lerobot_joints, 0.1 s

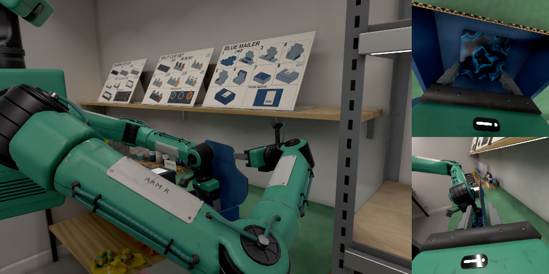R joints 48 44 -44 90 133 -63 107, 627 -146 255, 0 99 -16, 100 1 2, 34. L joints 70 15 -90 90 63 -82 75, 582 -17 34, 14 0 -99, 2 100 0, 94. Torso joints 658. Base. Camera 73 -781 473, 54 82 -19, 83 -55 -3
{"right_j1.pos": 47.6, "right_j2.pos": 44.0, "right_j3.pos": -43.9, "right_j4.pos": 89.5, "right_j5.pos": 133.5, "right_j6.pos": -63.1, "right_j7.pos": 106.9, "right_grip.pos": 31, "left_j1.pos": 70.3, "left_j2.pos": 15.4, "left_j3.pos": -90.2, "left_j4.pos": 90.0, "left_j5.pos": 62.7, "left_j6.pos": -82.3, "left_j7.pos": 75.5, "left_grip.pos": 86, "t1.pos": 658.2, "forward.pos": 0.0, "left.pos": 0.0, "turn_left.pos": 0.0}

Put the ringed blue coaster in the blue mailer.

{"right_j1.pos": 47.6, "right_j2.pos": 44.0, "right_j3.pos": -43.8, "right_j4.pos": 89.6, "right_j5.pos": 133.5, "right_j6.pos": -63.1, "right_j7.pos": 106.9, "right_grip.pos": 31, "left_j1.pos": 68.9, "left_j2.pos": 15.1, "left_j3.pos": -90.8, "left_j4.pos": 88.3, "left_j5.pos": 61.1, "left_j6.pos": -80.4, "left_j7.pos": 74.8, "left_grip.pos": 78, "t1.pos": 658.2, "forward.pos": 0.0, "left.pos": -0.1, "turn_left.pos": 0.0}
